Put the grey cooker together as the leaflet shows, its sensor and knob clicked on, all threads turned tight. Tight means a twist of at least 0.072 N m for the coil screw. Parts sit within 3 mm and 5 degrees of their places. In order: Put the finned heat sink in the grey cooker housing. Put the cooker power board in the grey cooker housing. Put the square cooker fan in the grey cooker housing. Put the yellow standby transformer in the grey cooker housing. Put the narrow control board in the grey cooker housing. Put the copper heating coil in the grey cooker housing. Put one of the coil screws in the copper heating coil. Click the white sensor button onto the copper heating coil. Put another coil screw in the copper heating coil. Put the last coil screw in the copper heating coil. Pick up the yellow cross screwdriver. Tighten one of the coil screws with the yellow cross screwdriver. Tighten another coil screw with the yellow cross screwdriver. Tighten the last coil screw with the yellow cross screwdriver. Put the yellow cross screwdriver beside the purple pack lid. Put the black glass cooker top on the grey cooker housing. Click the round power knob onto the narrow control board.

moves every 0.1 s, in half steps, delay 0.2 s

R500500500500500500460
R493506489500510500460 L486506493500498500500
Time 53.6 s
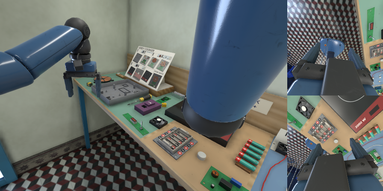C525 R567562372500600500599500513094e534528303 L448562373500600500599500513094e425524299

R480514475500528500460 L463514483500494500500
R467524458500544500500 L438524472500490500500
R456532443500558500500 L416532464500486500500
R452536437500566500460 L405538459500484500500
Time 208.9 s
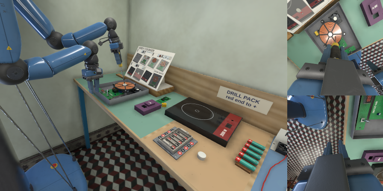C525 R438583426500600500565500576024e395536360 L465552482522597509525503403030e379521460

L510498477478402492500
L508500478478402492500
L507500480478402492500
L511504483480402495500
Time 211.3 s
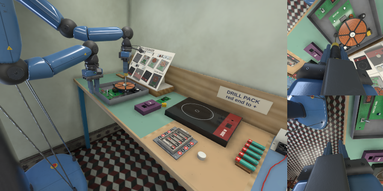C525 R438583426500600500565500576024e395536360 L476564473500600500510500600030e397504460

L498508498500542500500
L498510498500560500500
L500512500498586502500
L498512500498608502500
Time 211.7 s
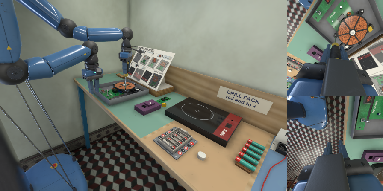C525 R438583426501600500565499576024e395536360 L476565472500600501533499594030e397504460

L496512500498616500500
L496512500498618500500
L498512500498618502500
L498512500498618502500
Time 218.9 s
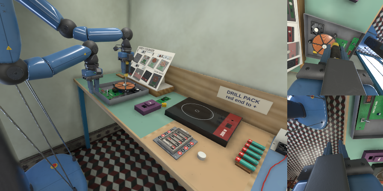C525 R438583426500600500565499576024e395536360 L476565473500600501412501453030e397505460

L500508502498622502500
L496508498500620500500
L498508498500612500500
L500508500500570502500
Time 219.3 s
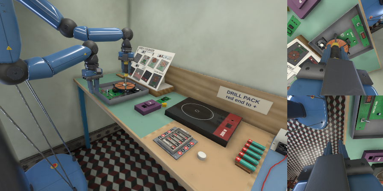C525 R438583426500600500565499576024e395536360 L476565473501600500405501530030e397505460

L500508500500526502500
hold
hold
L498498500
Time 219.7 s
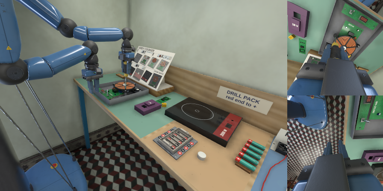C525 R438583426501600500565499576024e395536360 L476565473500600500418500558030e398504460

L496492500500492500500
L496490500500454500500
L498494502500410500500
L498498502500392500500
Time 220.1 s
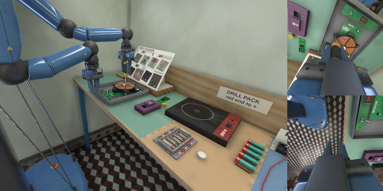C525 R438583426500600500565500576024e395536360 L476564473500600500411500545030e397505460

L498498500500388500500
L498498500500388500500
L498500500500388500500
L498500500500386500500
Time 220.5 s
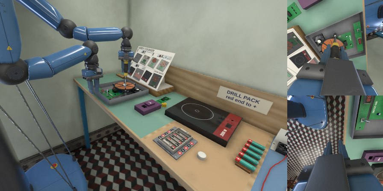C525 R438583426500600500565500576024e395536360 L475564473500600500411500454030e397505460

L498498500500386500500
L498498500500388500500
L498500498500388500500
L498500498500388500500
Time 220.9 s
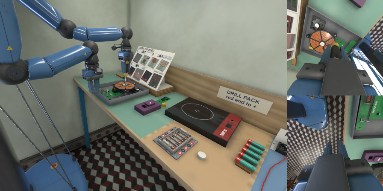C525 R438583426500600500565500576024e395536360 L475564473500600500477500403030e396505460

L500498498500386500500
L500498498500386500500
L500498498500388500500
L500500498500388500500
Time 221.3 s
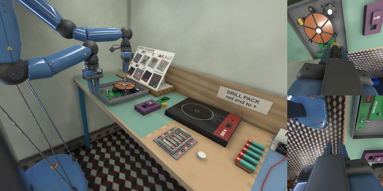C525 R438583426500600500565500576024e395536360 L475564473500600500559500419030e396505460

L500500498500388500500
L500498500500388500500
L502498498502386500500
L502498498502386500500
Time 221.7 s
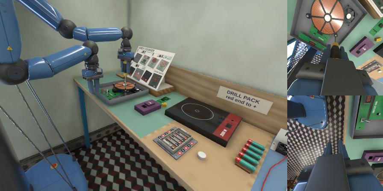C525 R438583426500600500565500576024e395536360 L475564473500600499598500480030e397505460

L502500500500388500500
L500500500500388498500
L498500500500394498500
L500504500500434500500
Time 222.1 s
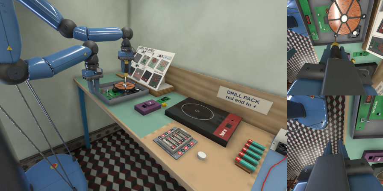C525 R438583426500600500565500576024e395536360 L476564472500600500573500569030e397505460

L500508500500482500500
L500508500500520500500
L500508498500548502500
L498508498500580502500
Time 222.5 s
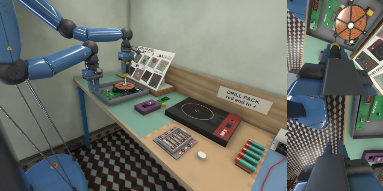C525 R438583426500600500565500576024e395536360 L476565473500600500564500577030e397505460

L496508498500606500500
L494508500498618500500
L496508500498620502500
L496508502498620502500
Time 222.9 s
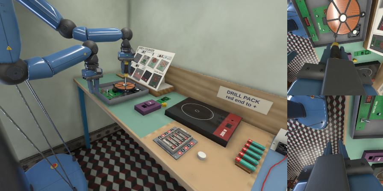C525 R438583426500600500565499576024e395536360 L475565472501600501599499516030e396505459

L498508502498622502500
L496508500500622502500
L498508500500620502500
L498508500500620502500
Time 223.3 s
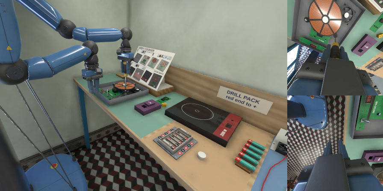C525 R438583426500600500565499576024e395536360 L475565473501600501566500425030e396506460

L496508500500620502500
L498508500500622502500
L500508502498622504500
L500508502498620504500
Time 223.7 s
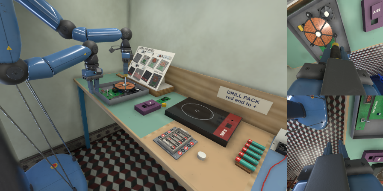C525 R438583426501600500565499576024e395536360 L475565473501600501481501402030e396506460

L498508500500620502500
L500508500500620502500
L500508500500620502500
L496508500500620500500
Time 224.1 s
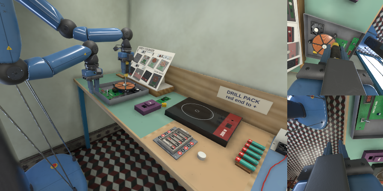C525 R438583426501600500565499576024e395536360 L476565473500600500412500453030e397504460

L496508500500622500500
L500508500500622502500
L500508500500612502500
L500508500500570502500
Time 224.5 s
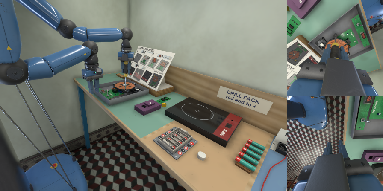C525 R438583426501600500565499576024e395536360 L476565473500600500408500540030e397505460

hold
L498508500
L496508500500502500500
hold
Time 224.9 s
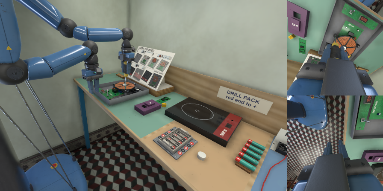C525 R438583426501600500565499576024e395536360 L476565473500600500418500557030e397504460

L498508500
hold
L498500500
L500492500500494502500
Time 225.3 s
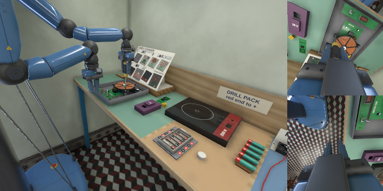C525 R438583426501600500565499576024e395536360 L476565473501600500418500558030e397505460

L500492500500454502500
L496494500500410500500
L496496502500392500500
L498498502500388500500
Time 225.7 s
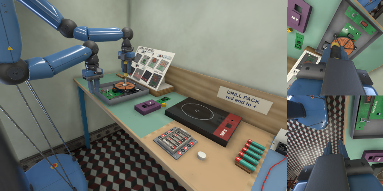C525 R438583426500600500565500576024e395536360 L476564473500600500401500516030e397505460

L498498502500386500500
L498500500500388500500
L498500500500388500500
L498500500500386500500
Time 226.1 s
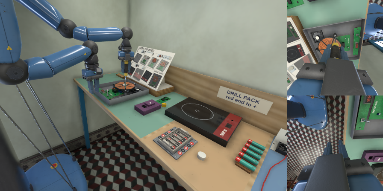C525 R438583426500600500565500576024e395536360 L475564473500600500417500445030e397505460

L498498500500388500500
L498498498500388500500
L498498498500386500500
L498500498500386500500
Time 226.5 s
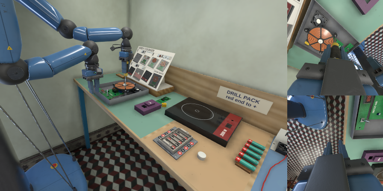C525 R438583426500600500565500576024e395536360 L475564473500600500487500401030e396505460

L500500498500388500500
L500498498500388500500
L500498498500388500500
L500498498500388500500
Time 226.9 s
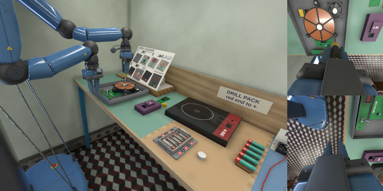C525 R438583426500600500565500576024e395536360 L475564473500600500567500426030e396506460

L502498498500388500500
L502498496502388500500
L502500498502386500500
L502500500500386500500
